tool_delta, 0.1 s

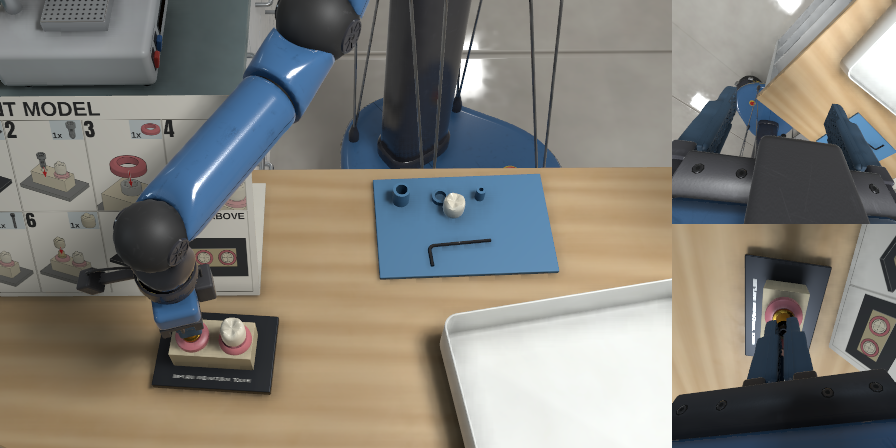R -197 937 405, 0 100 0, -25 0 97, 8. L 600 772 553, 0 100 0, -83 0 -56, 94. Base. Camera 1039, -1 86 51, 100 1 0

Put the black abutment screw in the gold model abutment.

R501500500500500551492 L500500500 B500500500
